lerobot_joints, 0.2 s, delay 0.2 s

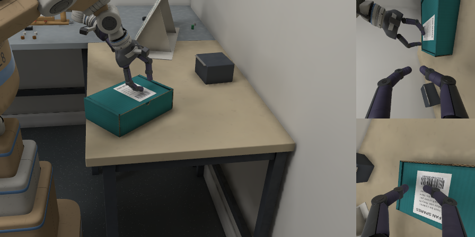R joints 127 -4 -119 85 -54 9 -40, 510 -22 99, 43 12 -89, -64 -65 -40, 31, tips 0 -23 146, 0 24 147. L joints 95 68 -106 131 -1 -12 84, 458 145 163, 61 -75 -24, -16 18 -97, 16, tips 0 17 146, 0 -16 146. Torso joints 373. Base. Camera 408 -1116 636, 16 84 -52, 99 -16 5
{"right_j1.pos": 126.5, "right_j2.pos": -4.0, "right_j3.pos": -119.0, "right_j4.pos": 85.2, "right_j5.pos": -53.9, "right_j6.pos": 8.7, "right_j7.pos": -40.3, "right_grip.pos": 24, "right_thumb_x.pos": 0.0, "right_thumb_y.pos": -23.3, "right_thumb_z.pos": 146.0, "right_index_x.pos": 0.0, "right_index_y.pos": 23.9, "right_index_z.pos": 147.0, "left_j1.pos": 95.4, "left_j2.pos": 68.4, "left_j3.pos": -106.1, "left_j4.pos": 130.7, "left_j5.pos": -0.8, "left_j6.pos": -12.3, "left_j7.pos": 83.5, "left_grip.pos": 13, "left_thumb_x.pos": 0.0, "left_thumb_y.pos": 16.9, "left_thumb_z.pos": 146.3, "left_index_x.pos": 0.0, "left_index_y.pos": -16.2, "left_index_z.pos": 146.2, "t1.pos": 373.3, "forward.pos": 0.0, "left.pos": 0.0, "turn_left.pos": 0.0}

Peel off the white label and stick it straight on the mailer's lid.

{"right_j1.pos": 125.8, "right_j2.pos": -4.6, "right_j3.pos": -119.2, "right_j4.pos": 84.5, "right_j5.pos": -53.6, "right_j6.pos": 8.1, "right_j7.pos": -40.3, "right_grip.pos": 24, "right_thumb_x.pos": 0.0, "right_thumb_y.pos": -23.4, "right_thumb_z.pos": 146.0, "right_index_x.pos": 0.0, "right_index_y.pos": 23.7, "right_index_z.pos": 146.8, "left_j1.pos": 95.4, "left_j2.pos": 68.4, "left_j3.pos": -106.1, "left_j4.pos": 130.6, "left_j5.pos": -0.8, "left_j6.pos": -12.2, "left_j7.pos": 83.5, "left_grip.pos": 13, "left_thumb_x.pos": 0.0, "left_thumb_y.pos": 16.9, "left_thumb_z.pos": 146.3, "left_index_x.pos": 0.0, "left_index_y.pos": -16.3, "left_index_z.pos": 146.2, "t1.pos": 373.3, "forward.pos": 0.0, "left.pos": 0.0, "turn_left.pos": 0.0}
